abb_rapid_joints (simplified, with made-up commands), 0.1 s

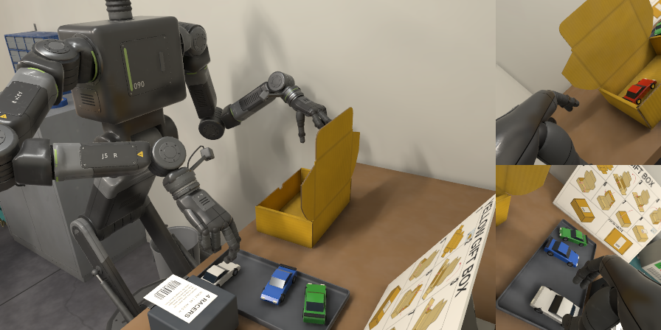R joints 62 55 -85 114 31 -65 74, 459 -219 884, 0 0 -100, 100 -3 0, 48, tips 15 15 124, 23 78 125, 6 78 125, -10 40 66, -21 39 60. L joints -6 17 28 124 48 -72 -26, 401 341 935, 34 -10 -94, -90 25 -35, 96, tips 15 12 123, 24 -106 124, 6 -107 125, -10 -40 66, -21 -40 59. Torso joints 356. Base. Camera 928 -730 1390, -54 73 -41, 82 58 -5
T_ROB_R: MoveAbsJ [61.8,55.0,-85.4,114.3,31.1,-65.3,73.7], v10, fine, tool0;
T_ROB_R: g_MoveTo 48.1;
T_ROB_R: Set_thumb [15.2,15.0,124.4];
T_ROB_R: Set_index [23.4,77.9,125.4];
T_ROB_R: Set_middle [6.0,78.3,125.3];
T_ROB_R: Set_ring [-10.2,40.1,65.8];
T_ROB_R: Set_little [-21.1,39.5,59.7];
T_ROB_L: MoveAbsJ [-6.0,17.0,27.9,124.0,48.4,-72.4,-25.8], v10, fine, tool0;
T_ROB_L: g_MoveTo 96.0;
T_ROB_L: Set_thumb [14.9,12.2,122.9];
T_ROB_L: Set_index [24.0,-106.0,124.2];
T_ROB_L: Set_middle [6.2,-106.8,125.2];
T_ROB_L: Set_ring [-9.7,-40.1,66.3];
T_ROB_L: Set_little [-21.0,-39.5,59.0];
Set_torso [356.2];
Set_base [0.0,0.0,0.0];

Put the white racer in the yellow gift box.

T_ROB_R: MoveAbsJ [61.2,54.2,-87.7,112.6,28.8,-63.4,75.5], v100, fine, tool0;
T_ROB_R: g_MoveTo 48.6;
T_ROB_R: Set_thumb [14.4,14.6,124.4];
T_ROB_R: Set_index [23.3,77.8,125.4];
T_ROB_R: Set_middle [5.9,78.3,125.3];
T_ROB_R: Set_ring [-10.2,40.0,65.7];
T_ROB_R: Set_little [-20.8,39.5,59.8];
T_ROB_L: MoveAbsJ [-5.9,17.0,27.9,124.0,48.4,-72.5,-25.8], v10, fine, tool0;
T_ROB_L: Set_thumb [15.5,11.3,123.0];
T_ROB_L: Set_index [23.8,-106.1,123.7];
T_ROB_L: Set_middle [6.1,-106.4,125.5];
T_ROB_L: Set_ring [-9.8,-40.1,65.7];
T_ROB_L: Set_little [-21.5,-39.5,58.4];
Set_base [0.1,0.0,0.0];
